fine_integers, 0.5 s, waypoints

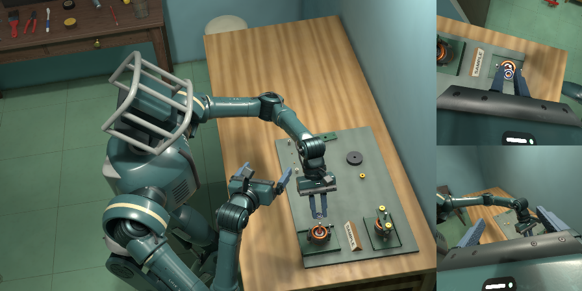R 385 -49 432, 22 94 -25, 96 -17 21, 110. L 521 30 149, 19 -50 -85, -94 -35 0, 20. Base. Camera 596 -992 1635, -22 63 -75, 97 23 -10
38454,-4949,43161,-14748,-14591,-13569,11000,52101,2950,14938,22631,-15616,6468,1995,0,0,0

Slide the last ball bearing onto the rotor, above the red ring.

38443,-4952,43168,-14746,-14591,-13569,11000,52377,1782,14738,22638,-15613,6475,1015,14,40,0
